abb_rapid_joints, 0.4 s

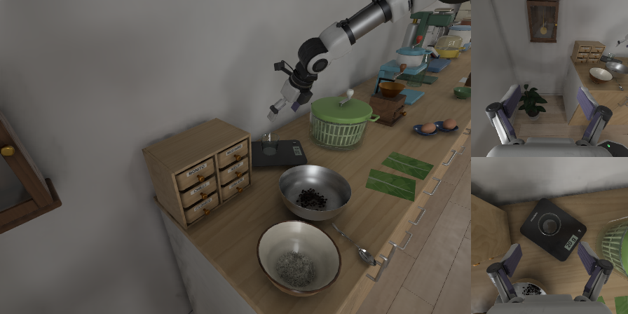R joints 143 52 86 -81 -40 68, 567 -662 189, 29 -35 -89, -77 -63 0, 96. L joints 154 54 109 61 -33 42, 597 339 334, 66 -71 -24, -73 -68 0, 96. Torso joints 717. Camera 665 86 535, 7 -82 -56, -100 -5 -6
T_ROB_R: MoveAbsJ [143.3,52.0,86.2,-80.9,-40.4,68.3], vmax, fine, tool0;
T_ROB_R: g_MoveTo 96.0;
T_ROB_L: MoveAbsJ [153.8,54.4,109.4,60.9,-33.1,42.3], vmax, fine, tool0;
T_ROB_L: g_MoveTo 96.0;
Set_torso [716.6];

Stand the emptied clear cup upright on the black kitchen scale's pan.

Stop;
